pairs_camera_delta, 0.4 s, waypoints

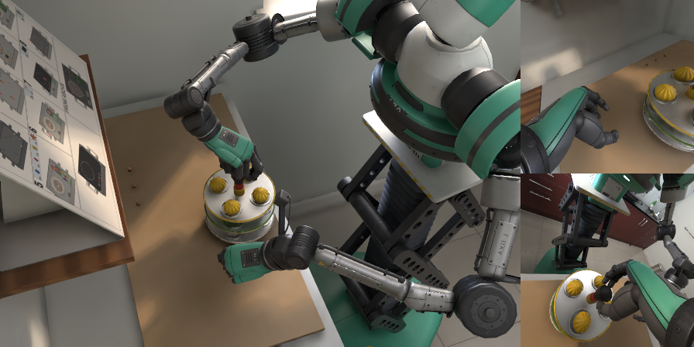R -48 -5 1255, 0 64 77, 96 21 -17, 36, tips 15 22 124, 24 73 125, 6 73 125, -10 40 66, -21 39 60. L -43 184 1202, -7 26 96, 99 -11 10, 28, tips 15 -17 124, 15 -76 125, 6 -44 74, -10 -40 66, -21 -39 59. Base. Camera 1152, 0 -64 -77

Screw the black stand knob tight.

R: position x=-1 y=+0 z=+0 rotation rx=+0.5 ry=-2.6 rz=-2.8 grip=-4 thumb thumb_x=+0 thumb_y=+3 thumb_z=+0 index index_x=+0 index_y=-4 index_z=+0 middle middle_x=+0 middle_y=-4 middle_z=+0 ring ring_x=+0 ring_y=+0 ring_z=+1 little little_x=+0 little_y=+0 little_z=+1 | L: position x=+0 y=+0 z=+0 rotation rx=+0.1 ry=+0.0 rz=+0.0 grip=-1 thumb thumb_x=+0 thumb_y=+0 thumb_z=+0 middle middle_x=-1 middle_y=+0 middle_z=+0 ring ring_x=+0 ring_y=+0 ring_z=+0 little little_x=+1 little_y=+0 little_z=-1
